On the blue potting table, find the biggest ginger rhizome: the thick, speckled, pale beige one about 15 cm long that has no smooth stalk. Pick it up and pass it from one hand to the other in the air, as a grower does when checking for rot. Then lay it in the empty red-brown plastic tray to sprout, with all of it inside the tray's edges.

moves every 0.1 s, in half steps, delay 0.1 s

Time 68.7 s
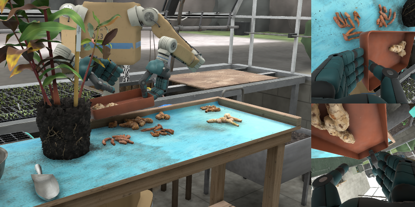C514 R450582678585551513507465593091t500440680i543557684m514557684r486557684l457557684e384574748 L494602697466592482413462468002t500519681i543491683m514491683r486491683l457491683e556569776

R499470506
hold
hold
hold
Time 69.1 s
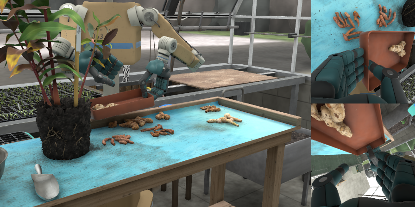C514 R450577678585551513507465593091t500440680i543557684m514557684r486557684l457557684e384573747 L494602697466592482413462468002t500519681i543491683m514491683r486491683l457491683e556569776

R491492503 L504496501
R485488503 L512496500497500506500
R475484506500502498500 L521496498t500476488i500505498m500505498
R468480509501504496500 L531494495497498508500
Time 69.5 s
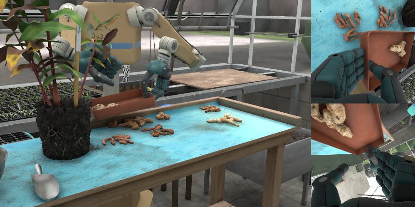C514 R448576678585551513507465593091t500440680i543557684m514557684r486557684l457557684e382573747 L496602697465592482414461468002t500519681i543491683m514491683r486491683l457491683e560565778

R457474513499504496500 L542492493496498510500
R448470517499502496500 L550492493496496510500
R443466522499502496500 L557488490496494510500
R441466524 L561486486496494511500
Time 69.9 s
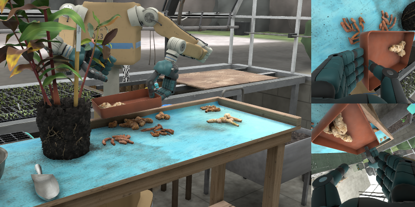C514 R439571681587548510509465593091t500440680i543557684m514557684r486557684l457557684e373575749 L506601694462590480416457467002t500519681i543491683m514491683r486491683l457491683e571550781

R444468529 L566488483494494509500
R452470530 L566490481495494507500
R461476528500498498500 L569492480495492505500
R469482525 L573496478495492505500
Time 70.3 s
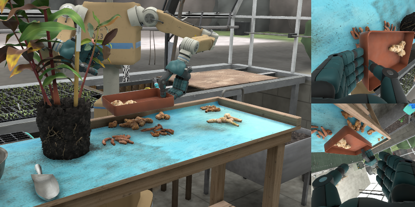C514 R428564686587548509509466593091t500440680i543557684m514557684r486557684l457557684e364576751 L520600690459588477419453464002t500519681i543491683m514491683r486491683l457491683e577534783

R476486518 L575498477497492504500
R485490514 L575500477498492502500
R492494509 L575500477498492502500
L577502479496492501500
